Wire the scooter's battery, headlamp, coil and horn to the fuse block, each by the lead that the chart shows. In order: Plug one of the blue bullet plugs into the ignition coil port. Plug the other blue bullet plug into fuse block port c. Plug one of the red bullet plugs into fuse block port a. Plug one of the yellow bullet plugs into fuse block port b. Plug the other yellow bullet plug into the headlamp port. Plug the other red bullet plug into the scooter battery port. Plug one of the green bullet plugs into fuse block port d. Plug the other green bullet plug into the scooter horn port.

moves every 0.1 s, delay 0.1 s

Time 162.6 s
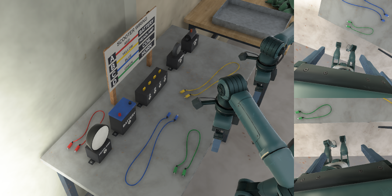C546 R603708459500600500534500594110e658668508 L554692398500600500535500594110e582654330

hold
B502498499
B507494496
B514488491
B521481487
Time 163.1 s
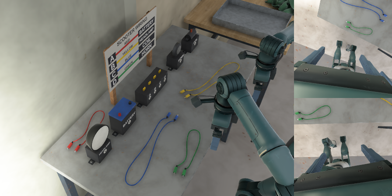C546 R602708463500600500536500593110e658668511 L552692402500600501536499593110e579654335

B527476483
B532472480
B535469478
B537466476
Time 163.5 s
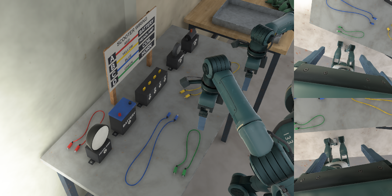C546 R598708483500600500541500591110e657668527 L544692425500600501542500591110e567654356

B537465476
B538465476
B537466476
B534469478
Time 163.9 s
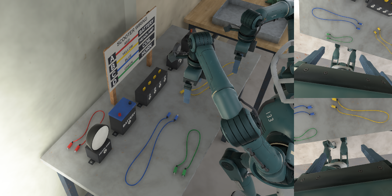C546 R595708508500600500548500588110e657668548 L537692454500600500548500588110e555654383

B531472480
B526477484
B520483488
B513488491
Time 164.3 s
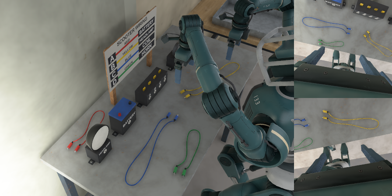C546 R594708525500600500552500585110e658668562 L533692475500600500553500585110e547654402

B507494495
hold
hold
hold
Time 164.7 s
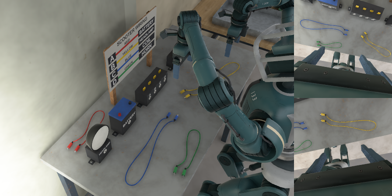C546 R594708527500600500553500585110e658668563 L533692477500600500554500584110e546654405

hold
hold
hold
R499501499500500500460 L499501498
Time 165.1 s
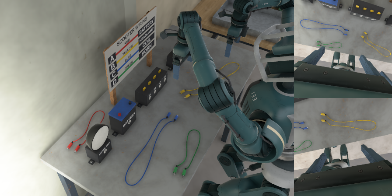C546 R594708527500600500553500585110e658668563 L533692477500600500554500584110e546654405

R494505496500501500460 L496504493500499500500
R488511491500503500460 L492507485500497500500
R481517486501508502460 L487513473501492501500
R476521483502514503460 L483517464501486503500e492513462
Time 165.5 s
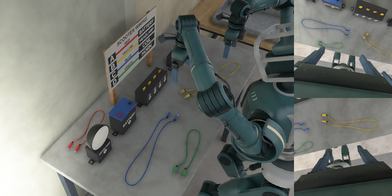C546 R589712524499600501558500581079e653666562 L529696471499600501548500588110e544656398

R475522481502517503460 L482518461501483503500e488520461
R475523482502518503460 L481519461501482503500e489523461
R475523482502518503465e474485480 L481519462501482503500e494521464
R475522482503518503500 L482518462500482503500e494524466
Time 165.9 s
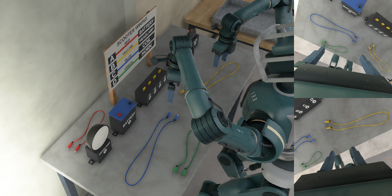C546 R578723516496600505578499562043e641660555 L521704454494600502523499597110e540665381

R475521481503518503500 L482518461500483504500e495525468
R474522481503518502500 L481519462500483504500e497527469
R475523482503517502500 L482518462499482503500e497529472
R475523482503517502500 L482518462499482503500e500528474
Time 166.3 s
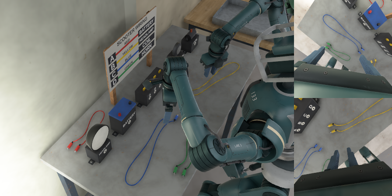C546 R566733508496599512592499539026e626655543 L512712436488599500495500600110e538677367

R475522482503518502500 L481519461499483503500e501529475
R475522481503517502500 L481518462499483503500e501530477
R475523481503517501500 L481518462499482504500
R476523482503518501500 L482518462498483504500
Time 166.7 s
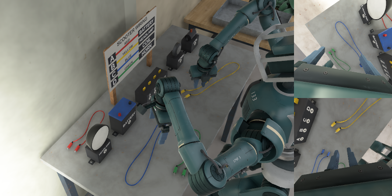C546 R555743500499598518599499512026e611656529 L503721419484599495468499595110e539691356

R475522482504518501500 L484517464498484503500
R475522482504517500500e468520473 L485515469498486502500
R476523482503517500500e467528482 L488511477499491501500
R476523483503517500500e468534486 L493507487
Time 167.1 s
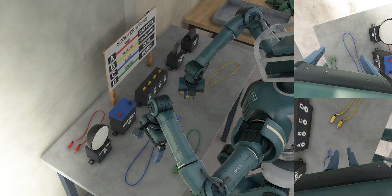C546 R544753493504597524599499484026e596666518 L497727406482598490450500586110e541700350

R476524483504517500500e469539486 L497503494
R478526483504517500500e471542487 L499501498
R483527487503516499500e476541490
R487526491502514499500e481538492
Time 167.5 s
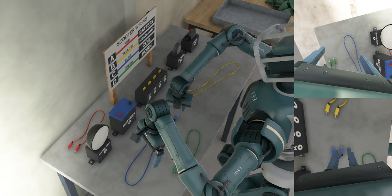C546 R534764486513595527591500459026e583684512 L496728404482598490450500586110e541701350

R492521494502509500500e488528496
R497515497501504500500e494517500
R499508500
hold
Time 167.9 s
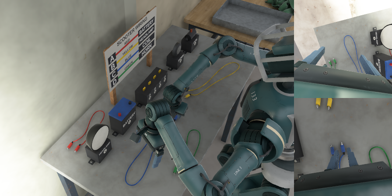C546 R532771484516595527587500451026e579693511 L496728404482598490450500586110e541701350

hold
hold
R500501501
R500503501500499501500e500503505
R501505502e500505508
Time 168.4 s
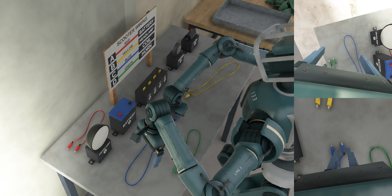C546 R532772485515595527588500452026e579693512 L496728404482598490450500586110e541701350

R502505503e499505507
R501504503e499506506
R500505501e499507505
R500505500e499508505
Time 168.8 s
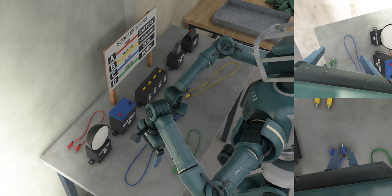C546 R532774486514595527588501452026e579696515 L496728404482598490450500586110e541701350

R500505500e499507504
R500506500e499507503
R500505500e499507503
R500505500e499509504
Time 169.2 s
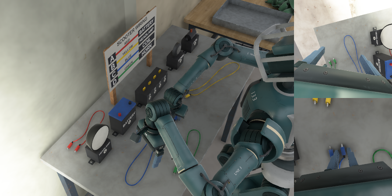C546 R532776486514595527588501452026e578699516 L496728404482598490450500586110e541701350

R500505500e499509504
R500505500e499507502
R500505500
R500500500
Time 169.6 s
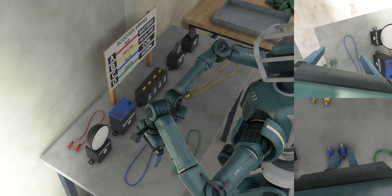C546 R532778486514595528588501452026e578702517 L496728404482598490450500586110e541701350

hold
hold
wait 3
R500500499500500500474
hold
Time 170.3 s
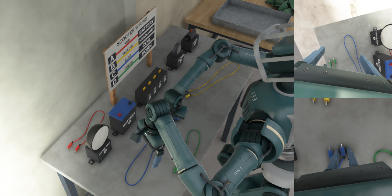C546 R532778486514595527588501452026e578702517 L496728404482598490450500586110e541701350

hold
hold
hold
hold
